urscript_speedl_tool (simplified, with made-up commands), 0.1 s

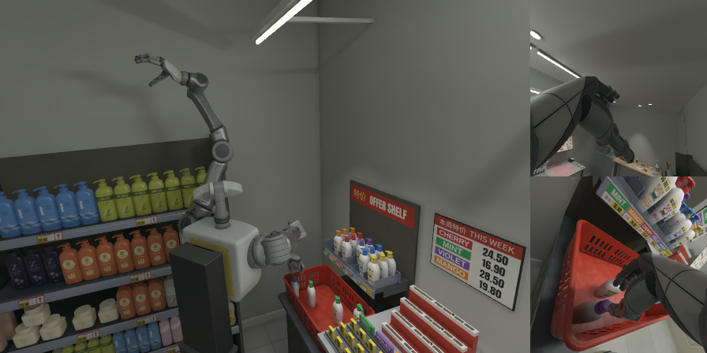R 128 1038 1534, 4 98 -20, 97 -9 -22, 35, tips 14 25 134, 26 76 135, 7 76 135, -11 44 71. L -513 -187 1270, -98 17 -11, 6 77 64, 104, tips 9 10 133, 25 -112 135, 6 -113 135, -11 -113 131. Base. Camera 1855, -2 25 97, 100 7 0

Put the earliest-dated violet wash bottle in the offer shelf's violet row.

right: speedl(in_tool([0.006, -0.056, 0.075, 0.00, -0.10, -0.01]), a=5)
right: rq_move(170)
right: set_thumb([0.000, 0.000, 0.000])
right: set_index([0.000, 0.000, 0.000])
right: set_middle([0.000, 0.000, 0.000])
right: set_ring([0.000, 0.000, 0.000])
left: speedl(in_tool([-0.002, -0.002, -0.005, 0.00, 0.00, 0.00]), a=5)
left: rq_move(0)
left: set_thumb([0.000, 0.000, 0.000])
left: set_index([0.000, 0.000, 0.000])
left: set_middle([0.000, 0.000, 0.000])
left: set_ring([0.000, 0.000, 0.000])
set_base([0.000, 0.000, 0.00])
